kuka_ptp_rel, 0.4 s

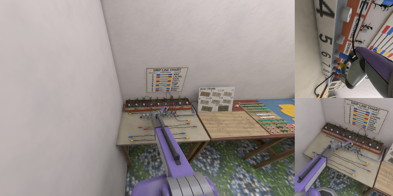R joints 5 67 139 -83 -52 29, 696 -243 68, -16 -90 -40, 98 -18 -1, 0, tips 18 37 104, 19 59 104, 7 32 69, -8 28 63, -17 31 55. Torso joints 704. Base. Camera 39 152 893, 74 -17 -64, -23 -97 0

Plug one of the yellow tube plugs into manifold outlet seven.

PTP_REL {A1 0.18, A2 -0.89, A3 4.2, A4 -0.74, A5 0.27, A6 1.09}
SET_thumb({thumb_x 0.9, thumb_y 6.8, thumb_z -5.3})
SET_index({index_x 2.2, index_y -6.9, index_z -5.6})
SET_middle({middle_x 0.0, middle_y -0.5, middle_z 1.5})
SET_little({little_x -0.6, little_y 0.0, little_z 1.0})
